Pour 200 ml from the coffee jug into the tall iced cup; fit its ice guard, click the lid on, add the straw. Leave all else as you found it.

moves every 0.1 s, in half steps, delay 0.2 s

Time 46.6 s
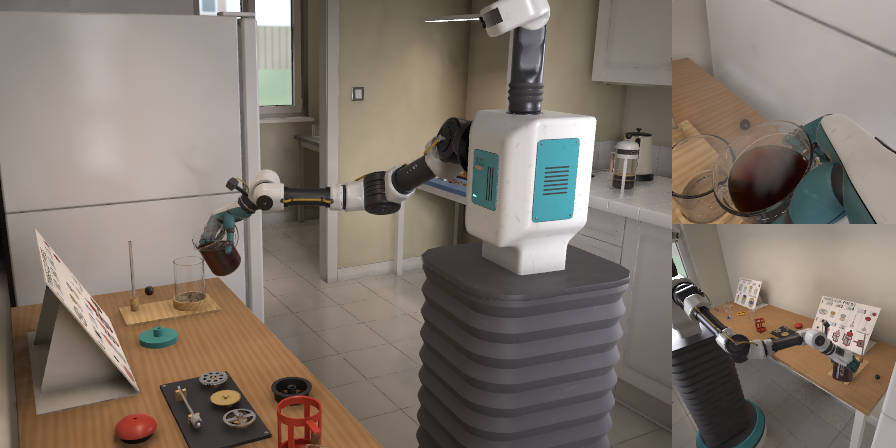C515 R418633698470591472426497567089t513494624i521600626m504595626r487593621l472595607e531592678

hold
hold
hold
hold
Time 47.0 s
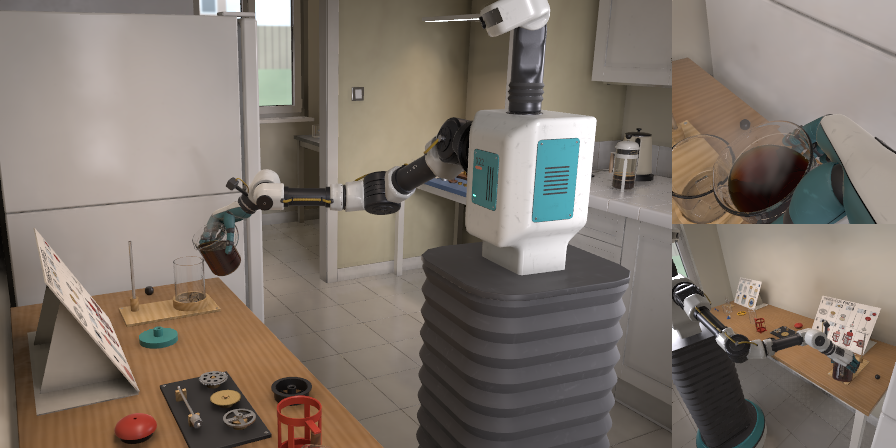C515 R418633698470591472426497567089t513494624i521600626m504595626r487593621l472595607e531592678

hold
hold
R504490494507500495500
R501488493513500490500
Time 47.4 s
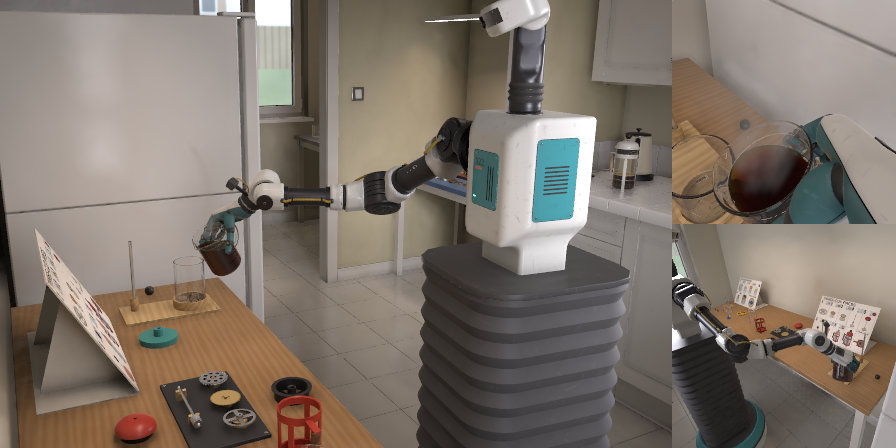C515 R418633698470591472426497567089t513494624i521600626m504595626r487593621l472595607e531592678

R501486491516498487500
R501486491516500487500
R501486493517500489500
R501488493517500489500
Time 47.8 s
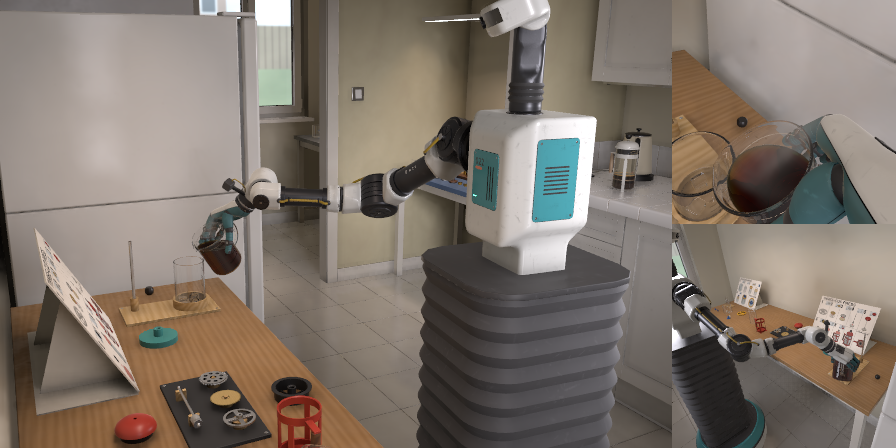C515 R418633698476595479425496566089t513494624i521600626m504595626r487593621l472595607e528594674

R502486495514500488500
R501486493511500489500
R502486495509500494500
hold
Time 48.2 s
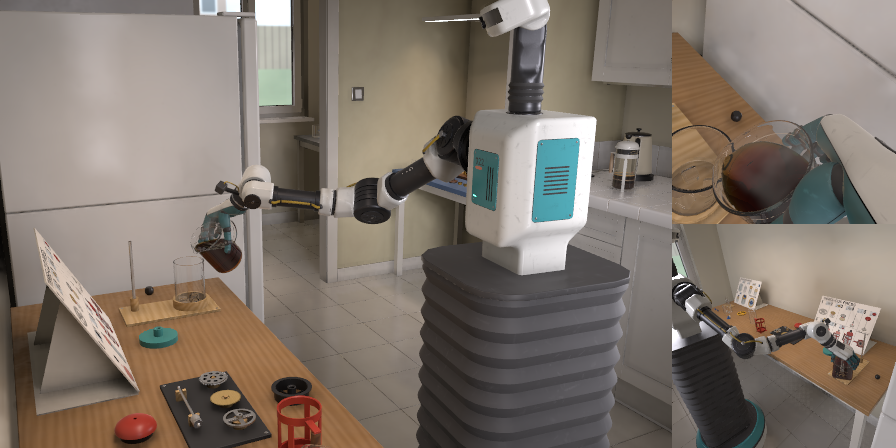C515 R417632697484598489425495566089t513493624i521600626m504595626r487593621l472595607e523595669

hold
R504490499502500499500
hold
R503490497503500497500
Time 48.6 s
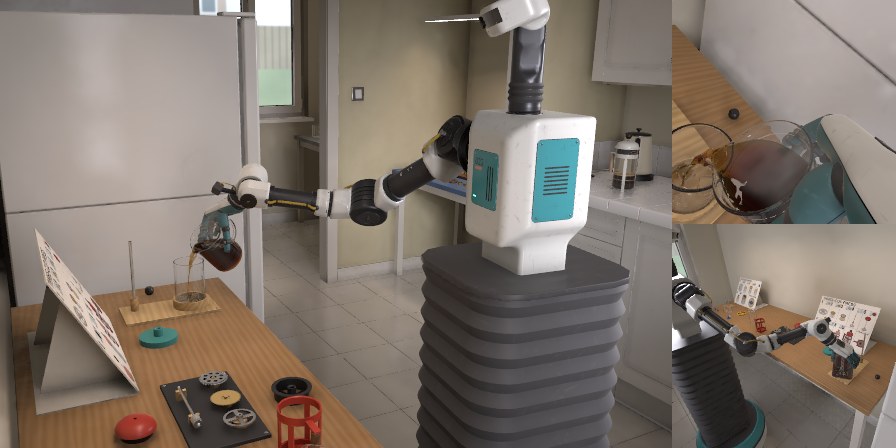C515 R417632697485599491425495566089t514493624i521600626m504595626r487593621l472595607e523596668

hold
hold
R506490498502500499500
hold
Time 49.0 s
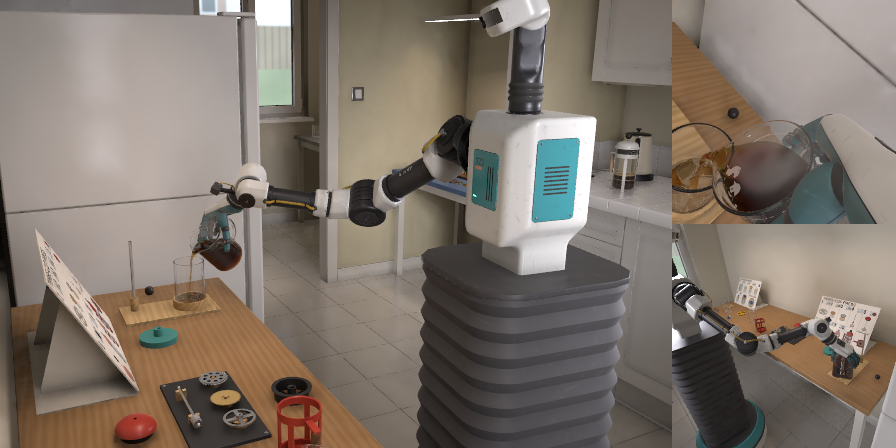C515 R417632697487599492425495566089t514493624i521600626m504595626r487593621l472595607e522596667

R504490499502500499500
R504490499504500499500
hold
hold
